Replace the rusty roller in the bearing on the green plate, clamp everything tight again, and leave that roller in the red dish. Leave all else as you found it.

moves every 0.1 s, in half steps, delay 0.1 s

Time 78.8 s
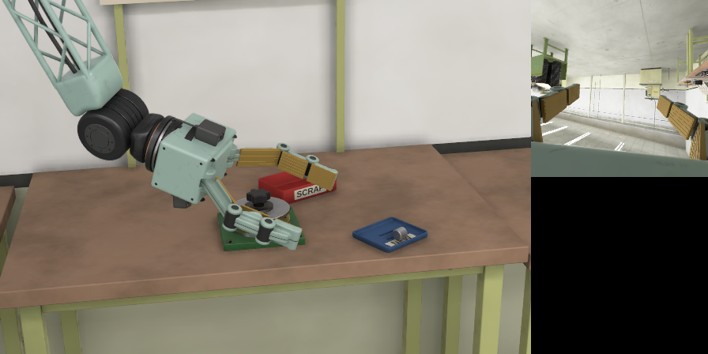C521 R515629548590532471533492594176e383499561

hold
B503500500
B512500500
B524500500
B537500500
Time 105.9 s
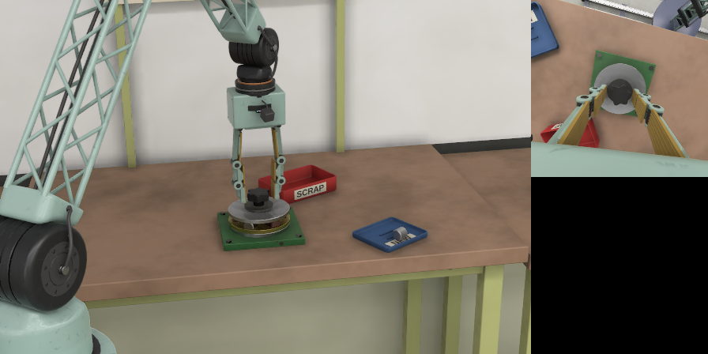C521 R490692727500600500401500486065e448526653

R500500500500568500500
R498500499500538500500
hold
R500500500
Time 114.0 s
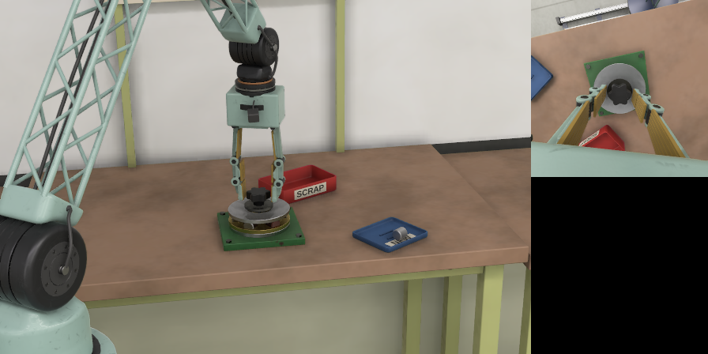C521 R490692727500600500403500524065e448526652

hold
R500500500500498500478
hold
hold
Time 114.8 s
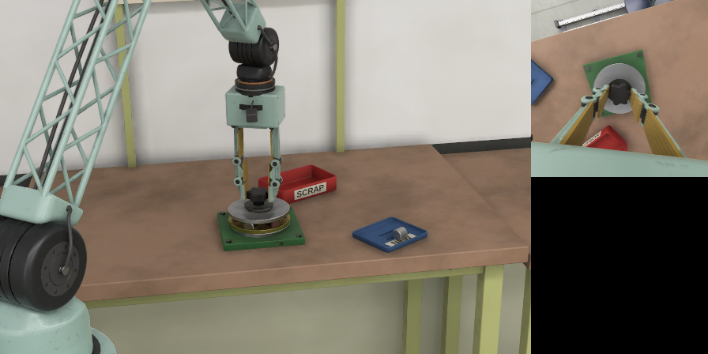C521 R489692727500600500403500524052e448526652

R500500500500456500500
R500500500500428500500
R500500500500418500500
R500500500500418500500
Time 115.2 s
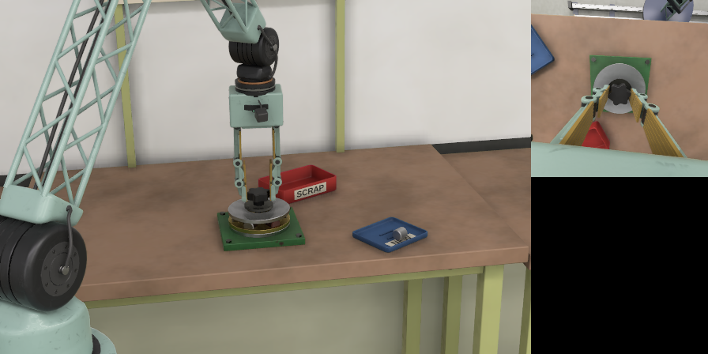C521 R489692727500600500401500488052e448526652

R500500500500418500500
R500500500500418500500
R500500500500418500500
R500500500500416500500
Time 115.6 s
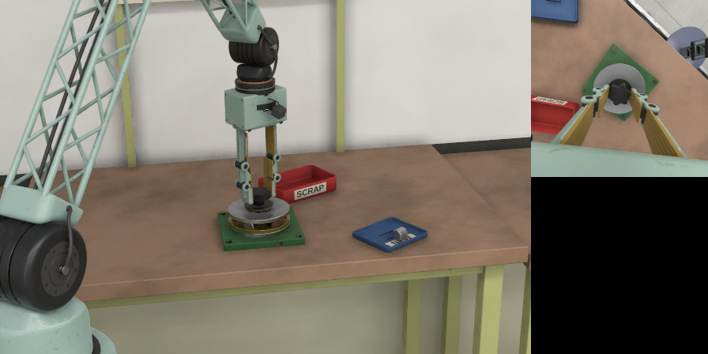C521 R489692727500600500425500434052e448526652

R500500500500416500500
R500500500500418500500
R500500500500418500500
R500500500500416500500
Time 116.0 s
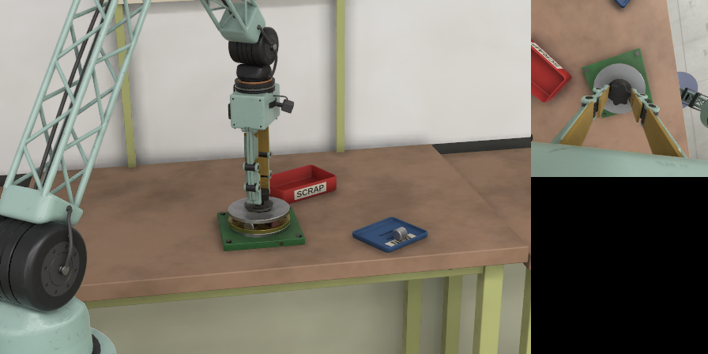C521 R489692727500600500477500403052e448526653

R500500500500416500500
R500500500500418500500
R500500500500418500500
R500500500500416500500
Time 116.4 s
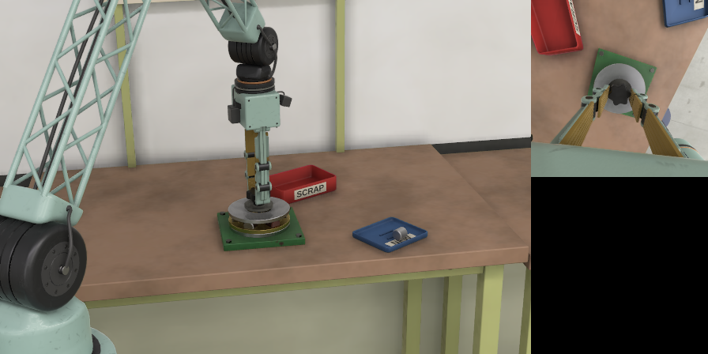C521 R489692727500600500530500405052e448526653

R500500500500416500500
R500500500500418500500
R500500500500418500500
R501500498500418500500
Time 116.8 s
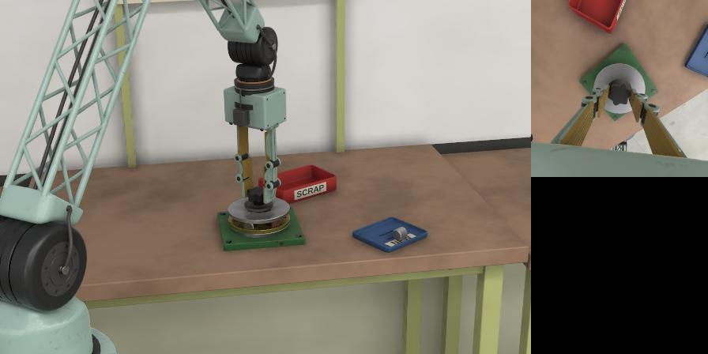C521 R489692727500600500584500445052e448526652

R501500498500416500500
R500500500500416500500
R500500500500418500500
R500500500500418500500
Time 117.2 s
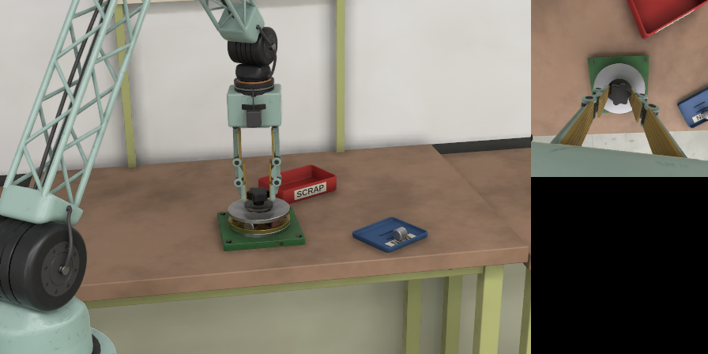C521 R489692727500600500600500504052e448526652

R503500499500418500500
R503500499500416500500
R502498501500416500500
R500498500500416500500
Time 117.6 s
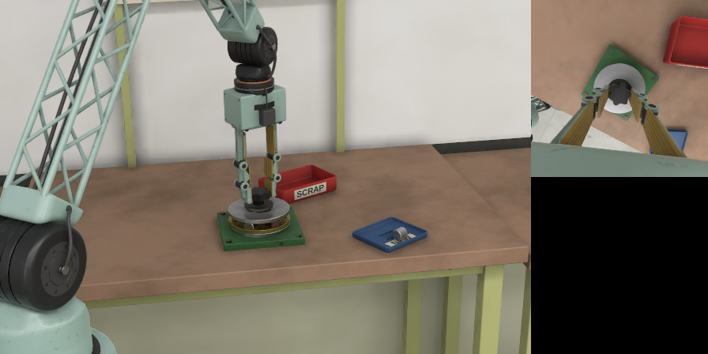C521 R489692727500600500580499560052e448526652

R500496500500418500500
R502496501500418500500
R502494501500416500500
R502494501500416500500
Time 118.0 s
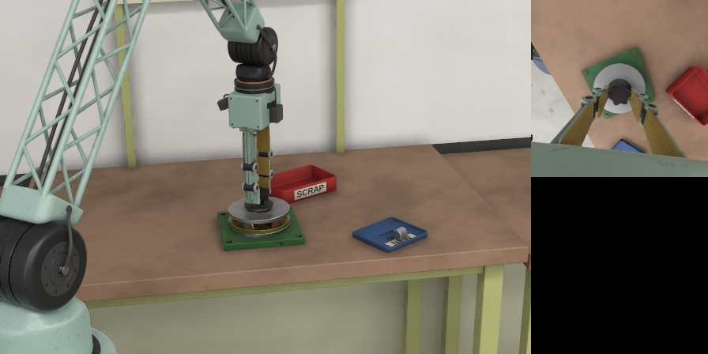C521 R489692727500600500531499595052e448525652

R502492501500416500500
R502492501500434500500
R502492501500468500500
hold
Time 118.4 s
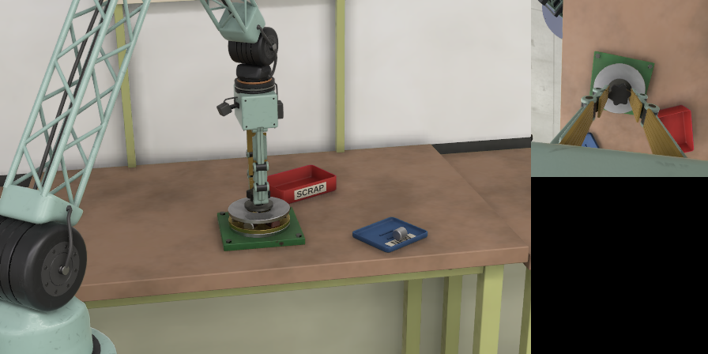C521 R489692727500600501479499598052e448525652

hold
R502496501
R502500501500500500513
hold
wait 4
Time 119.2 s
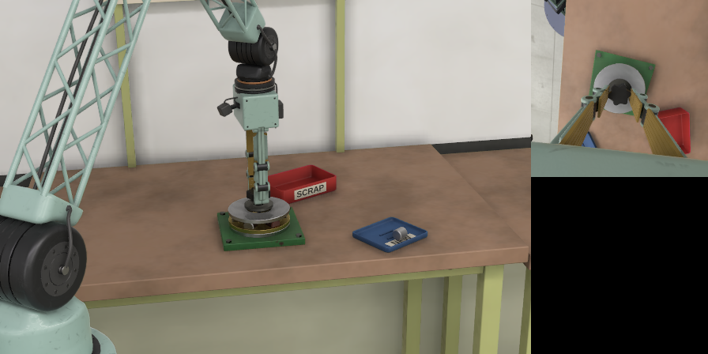C521 R489692727500600501477499597052e448526652

hold
hold
hold
hold
R498500499498536499500
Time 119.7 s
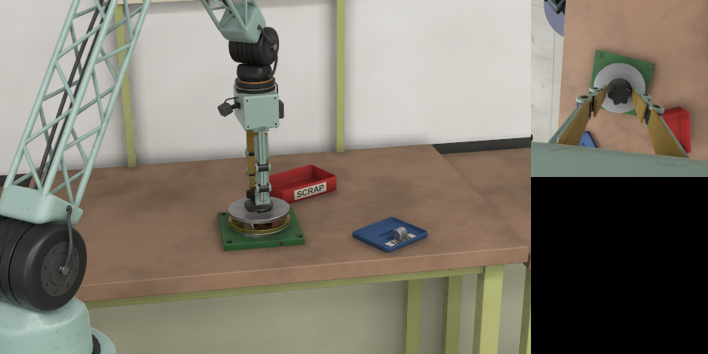C521 R490692727500600501478499598065e448526652

R500500500498570499500
R500500500500584500500
R500500500500584500500
R500500500500586500500
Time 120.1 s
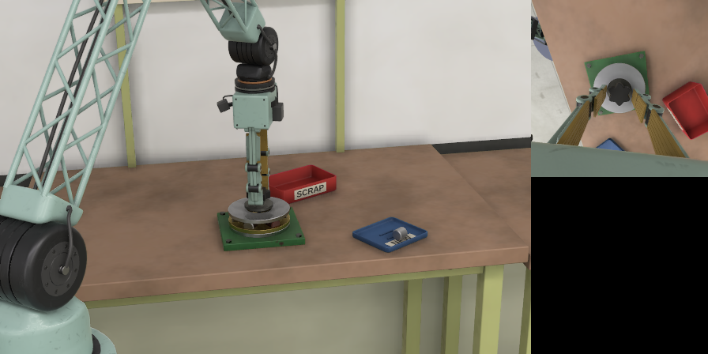C521 R490692727500600500525500597065e448526652

R500500500500586500500
R501500498500584500500
R500500500500584500500
R499500502500586500500
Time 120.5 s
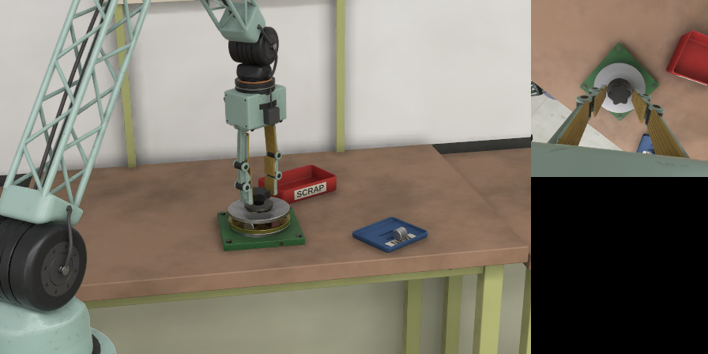C521 R490692727500600500577500563065e448526652

R500500500500584500500
R500500500500584500500
R500500500500584500500
R500500500500584500500
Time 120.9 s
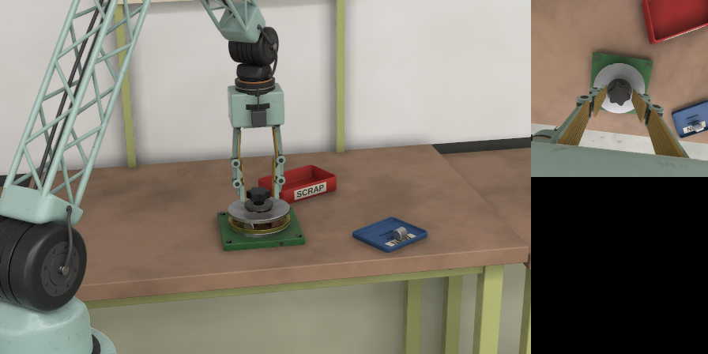C521 R490692727500600500600500506065e448526652

R498500499500584500500
R500500500500584500500
R500500500500584500500
R500500500500584500500
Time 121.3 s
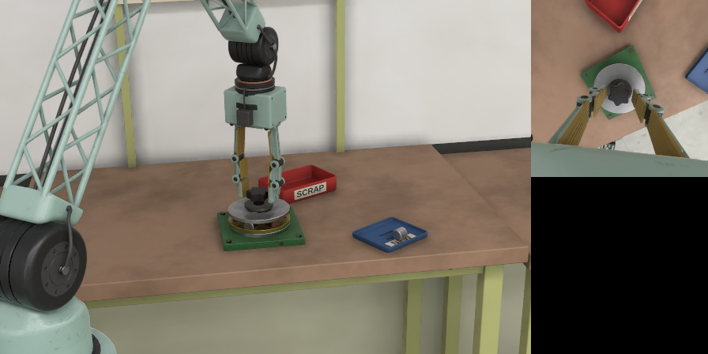C521 R490692727500600500585500447065e448526652

R500500500500584500500
R500500500500582500500
R500500500500558500500
hold
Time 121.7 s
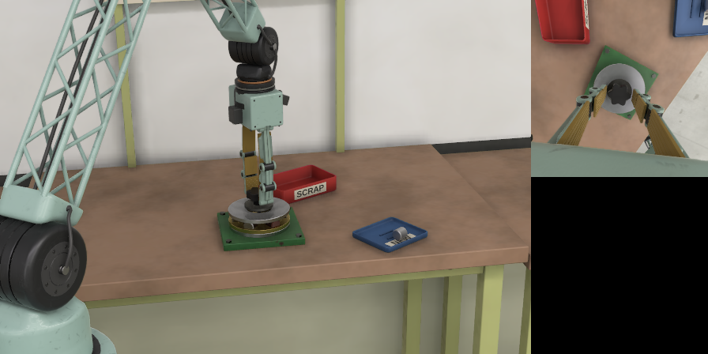C521 R490692727500600500540500408065e448526652

hold
R500500500500500500478
R500500500500500500500
hold
hold
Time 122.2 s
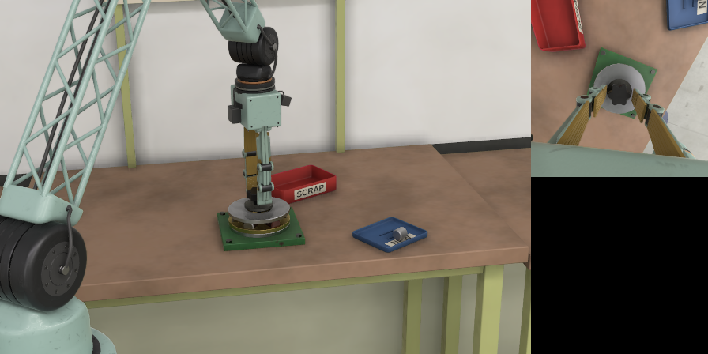C521 R490692727500600500535500406064e448526652

hold
hold
R500500500500498500500
R500500500500472500500
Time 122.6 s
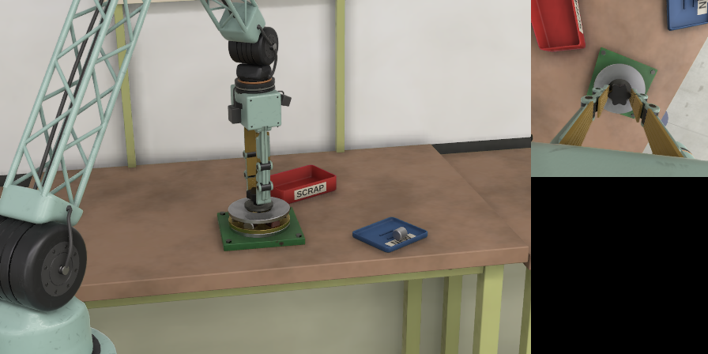C521 R490692727500600500535500406053e448526652

R500500500500438500500
R500498500500418500500
R500498500500416500500
R501498498500416500500
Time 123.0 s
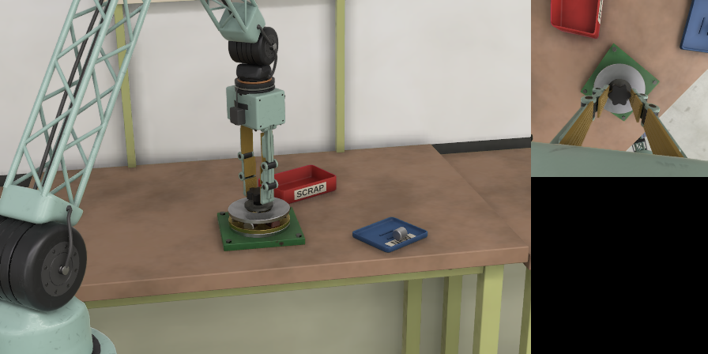C521 R489692727500600500567500426053e448526652

R501498498500416500500
R501498498500414500500
R501496498500414500500
R501496498500416500500
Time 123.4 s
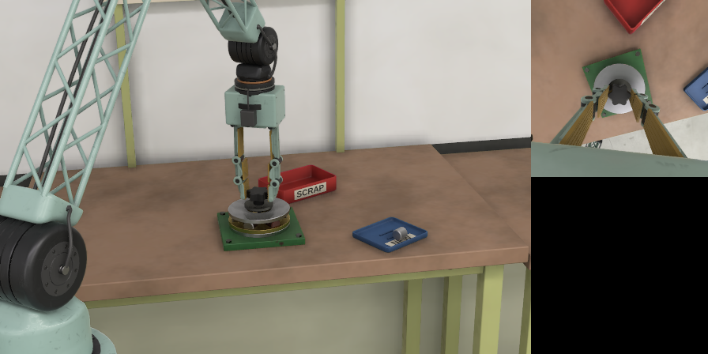C521 R489692727500600500598500479053e448526652

R501496498500416500500
R501496498500414500500
R501496498500416500500
R501494498500416500500
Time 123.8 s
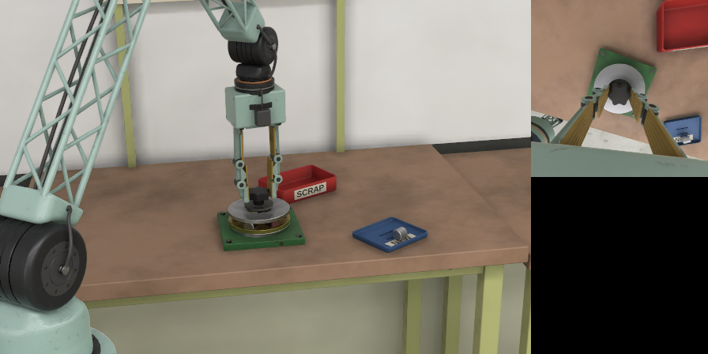C521 R489692727500600500592500540053e448526652

R503494499500416500500
R503494499500414500500
R503494499500416500500
R503492499500416500500
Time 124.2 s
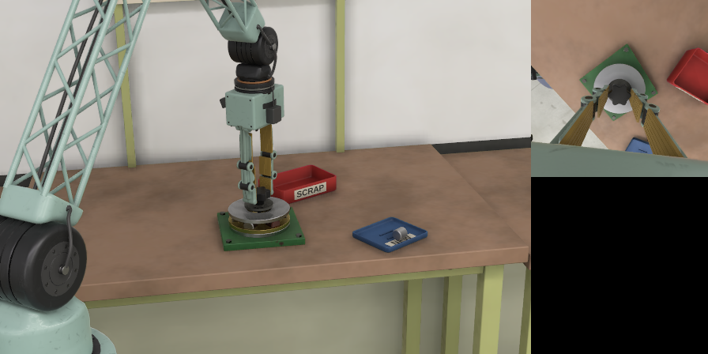C521 R489691727500600500551500586053e448526652

R503492499500416500500
R503492499500416500500
R502492501500436500500
R502492501500470500500
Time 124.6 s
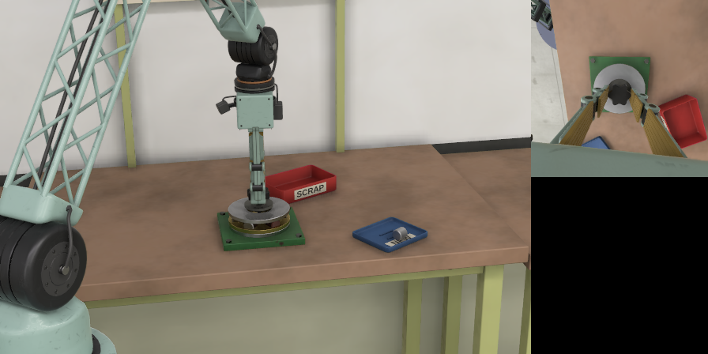C521 R489691727500600500499500600053e448525652

hold
hold
R502496501
R502500501500500500512
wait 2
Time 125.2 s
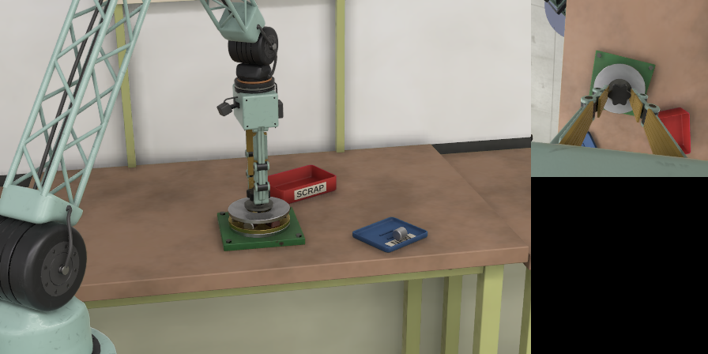C521 R489691727500600500477500597053e448526652

hold
hold
hold
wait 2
R500500500500536500500
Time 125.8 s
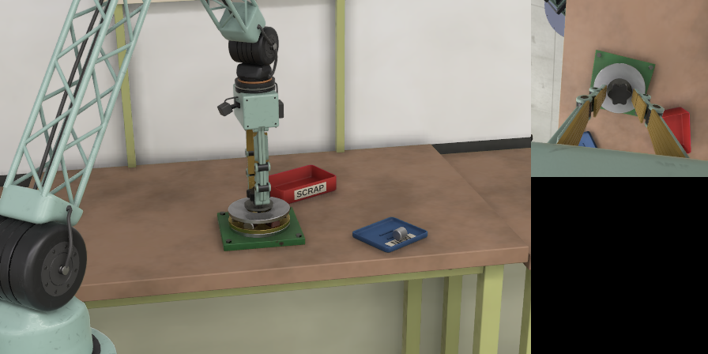C521 R489691727500600500478500598065e448526652

R500500500500570500500
R500500500500584500500
R500500500500584500500
R500500500500586500500
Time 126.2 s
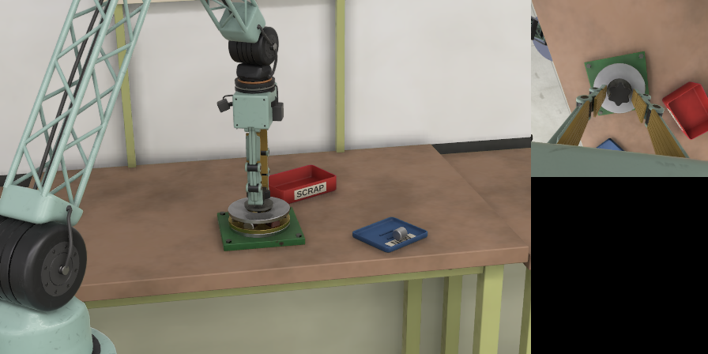C521 R489691727500600500525500597065e448526652

R500500500500586500500
R500500500500584500500
R500500500500584500500
R500500500500584500500
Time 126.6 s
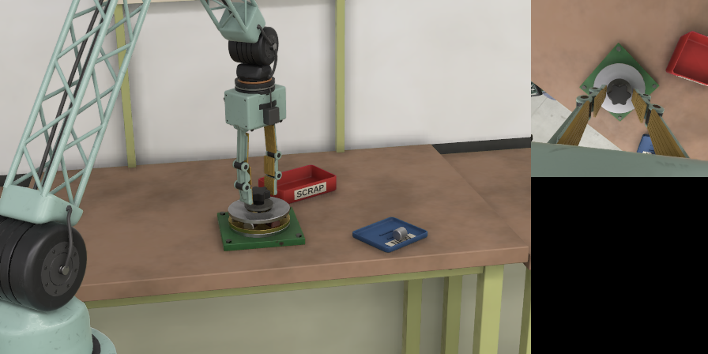C521 R489691727500600500577500563065e448526652

R500500500500584500500
R500500500500584500500
R500500500500586500500
R500500500500586500500
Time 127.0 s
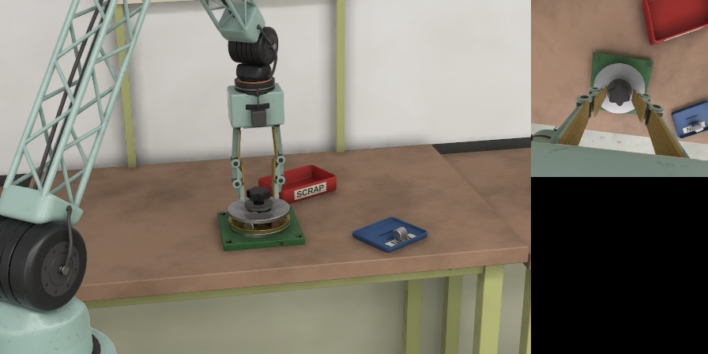C521 R490691727500600500600500506065e448526652

R500500500500584500500
R500500500500584500500
R500500500500584500500
R500500500499584502500
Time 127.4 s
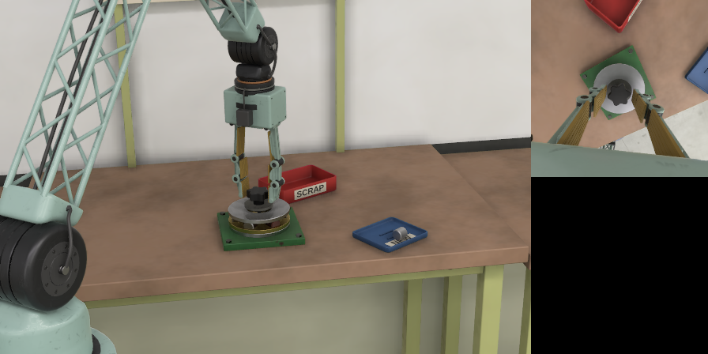C521 R490691727500600500584500446065e448526652

R500500500499584502500
R500500500500582500500
R500500500500556500500
R500500500500524500500
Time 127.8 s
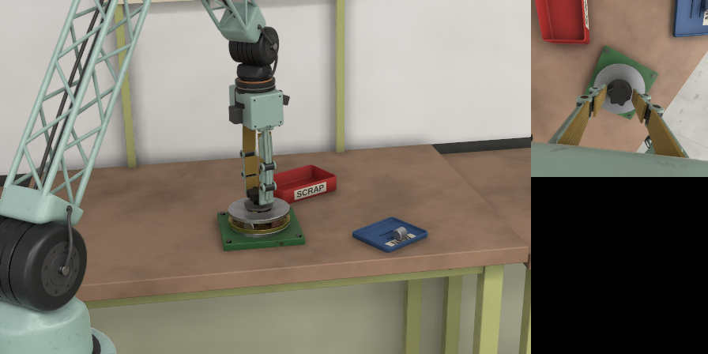C521 R489691727500600500540500408065e448526652

hold
R498500499500500500478
hold
hold
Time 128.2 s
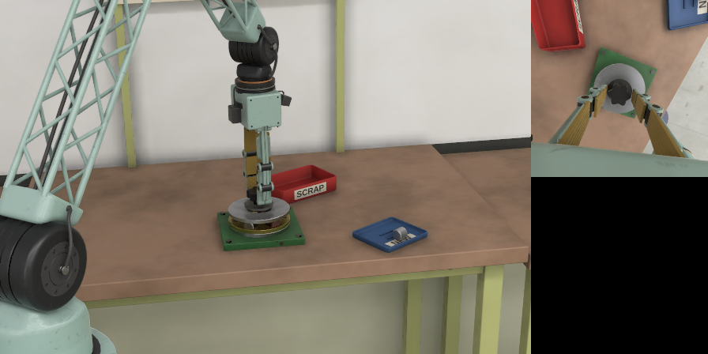C521 R489692727500600500535500406058e448526652

hold
R500500500500496500500
R500500500500470500500
R500498500500438500500
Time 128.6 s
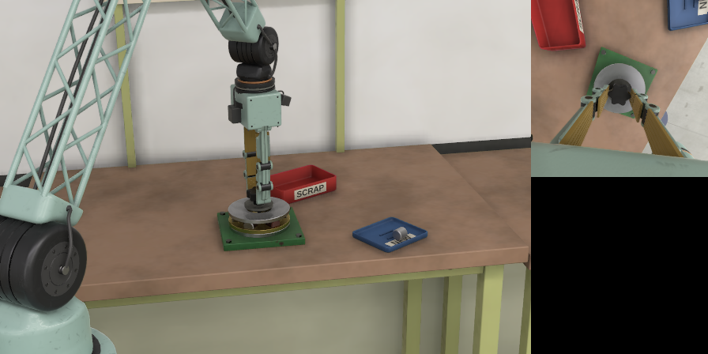C521 R489691727500600500538500407053e448526652

R500498500500420500500
R500498500500416500500
R500498500500416500500
R500498500500416500500
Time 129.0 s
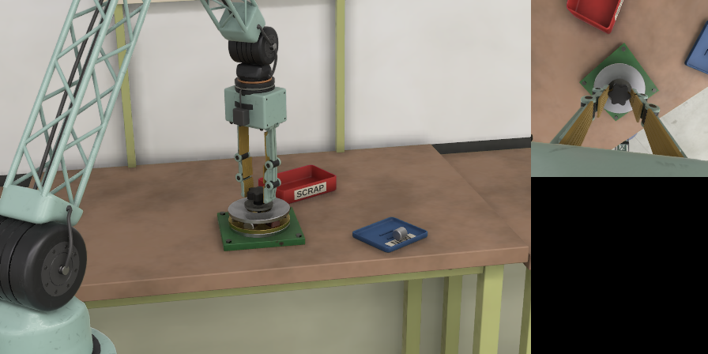C521 R489691727500600500582500443053e448526652

R500496500500416500500
R500496500500416500500
R500496500500414500500
R500496500500414500500
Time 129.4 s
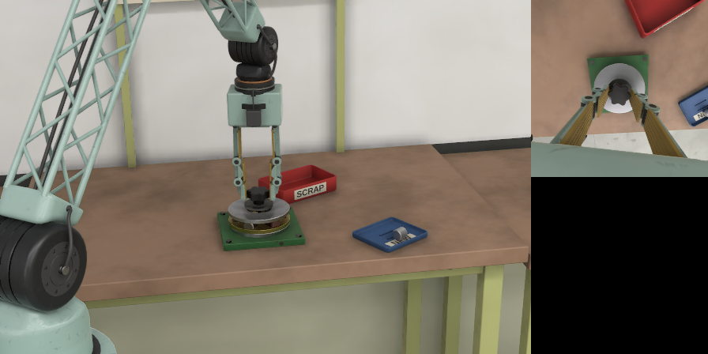C521 R489691727500600500600500502053e448526652

R500496500500416500500
R502494501500416500500
R502494501500414500500
R500494500500414500500
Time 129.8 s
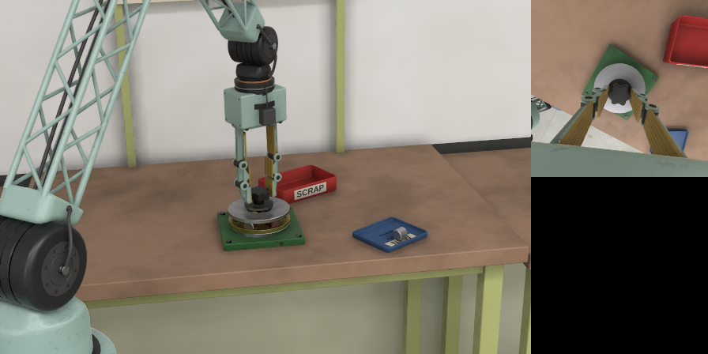C521 R489691727500600500580500560053e448526652

R500494500500416500500
R500492500500416500500
R502492501500416500500
R502492501500416500500
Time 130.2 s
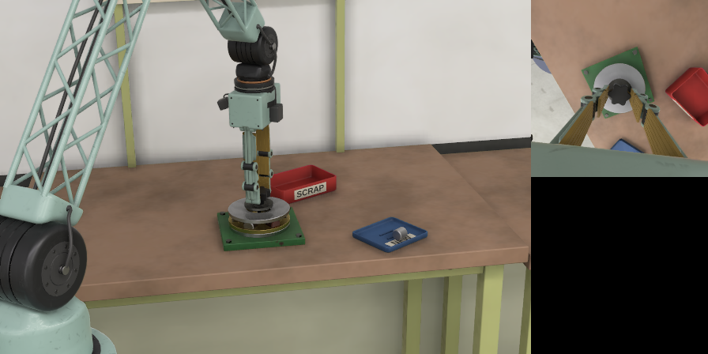C521 R489691727500600500530500596053e447525652

R502492501500416500500
R500492500500438500500
R500492500500470500500
hold
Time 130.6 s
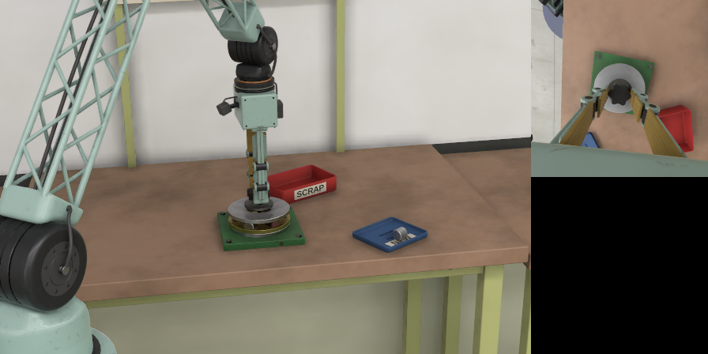C521 R489691727500600500479500598053e447525652

hold
R502496501
R502498501500500500511
R502500501
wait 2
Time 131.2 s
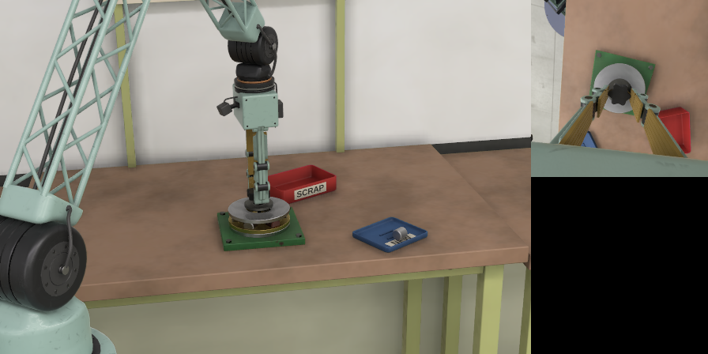C521 R490691727500600500478500598058e448525652

hold
hold
hold
R498500499500534500500
R498500499500570500500
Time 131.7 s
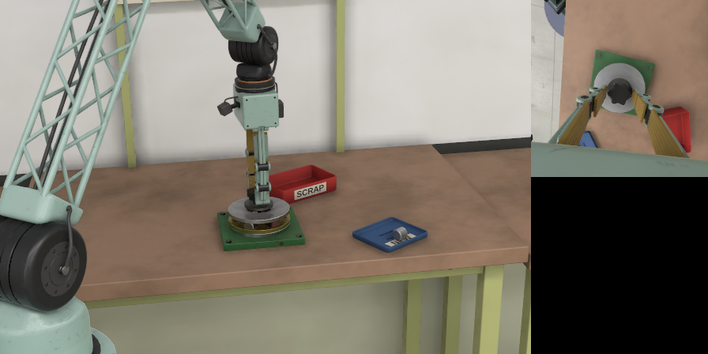C521 R490691727500600500480500598065e448526652

R500500500500586500500
R500500500500586500500
R500500500500584500500
R500500500500584500500
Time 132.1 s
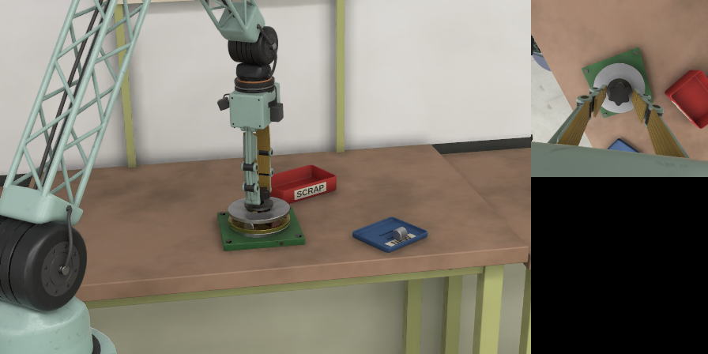C521 R489691727500600500541500591065e448525652

R500500500500584500500
R500500500500584500500
R500500500500586500500
R500500500500584500500
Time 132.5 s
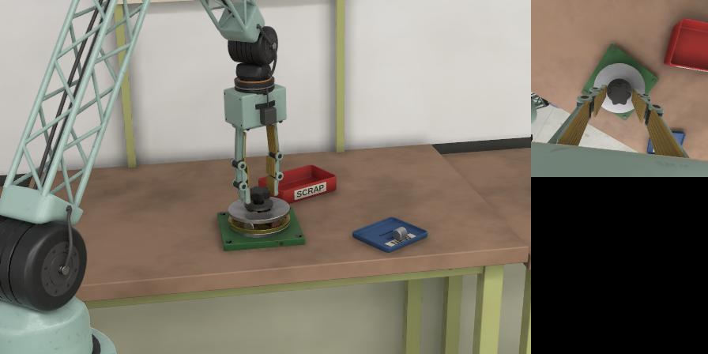C521 R489691727500600500586500551065e448526652

R500500500500584500500
R500500500500584500500
R500500500500584500500
R500500500500584500500
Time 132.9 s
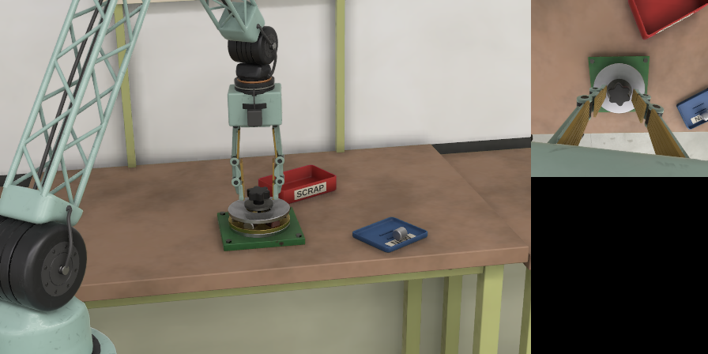C521 R490691727500600500600500490065e448526652

R500500500500586500500
R500500500500584500500
R500500500500584500500
R500500500500584500500
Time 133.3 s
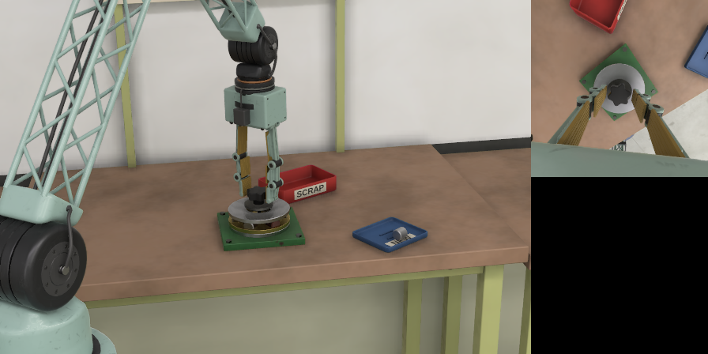C521 R490691727500600500575500434065e448526652

R500500500500582500500
R500500500500556500500
R500500500500524500500
hold
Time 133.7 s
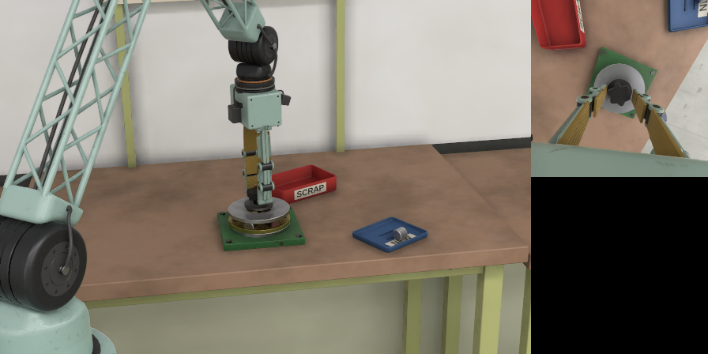C521 R490691727500600500535500406065e448526652

R500500500500500500479
hold
hold
hold
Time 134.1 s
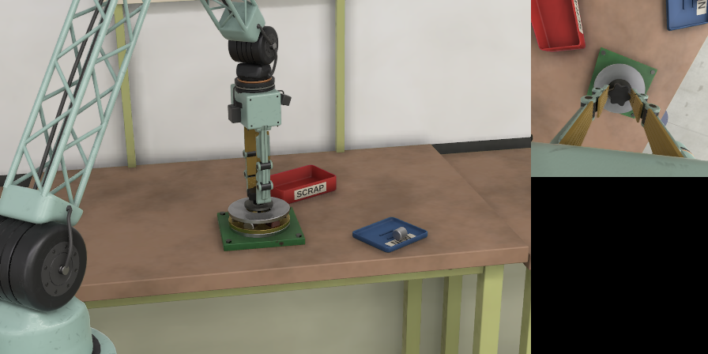C521 R490691727500600500535500406054e448526652

R500500500500496500500
R500500500500470500500
R500500500500438500500
R500498500500420500500
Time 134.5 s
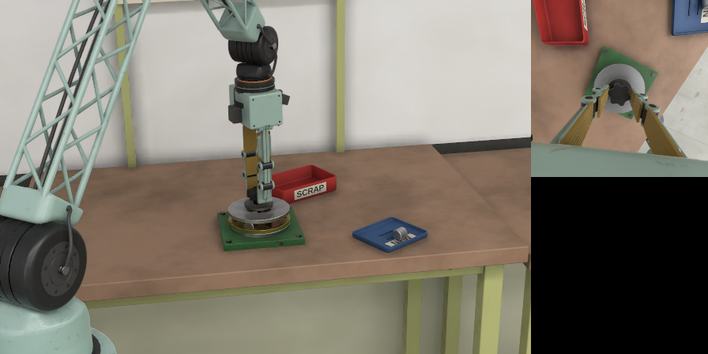C521 R489691727500600500548500412053e448526652

R501498498500416500500
R501498498500416500500
R501498498500416500500
R501496498500414500500
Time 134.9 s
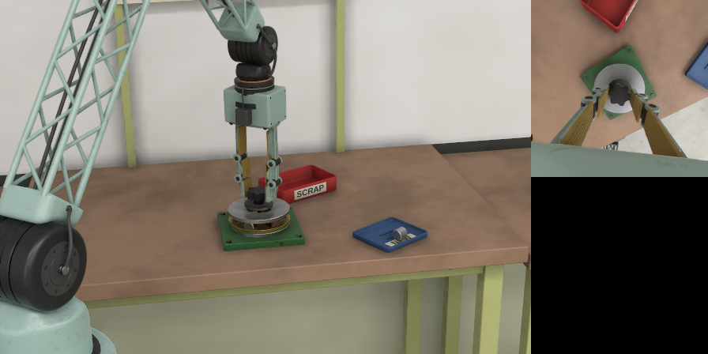C521 R489691727500600500590500456053e447526652

R501496498500414500500
R501496498500416500500
R501496498500416500500
R501496498500416500500
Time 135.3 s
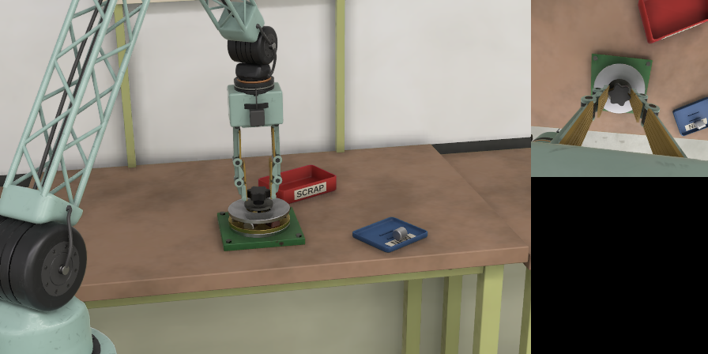C521 R489691727500600500599500517053e447525652

R501496498500414500500
R503494499500416500500
R503494499500416500500
R503494499500416500500
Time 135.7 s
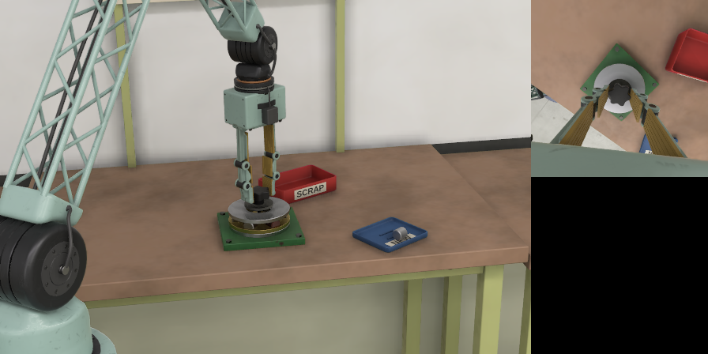C521 R489691727500600500570500572053e447525652

R503494499500416500500
R503492499500414500500
R503492499500414500500
R503492499500416500500
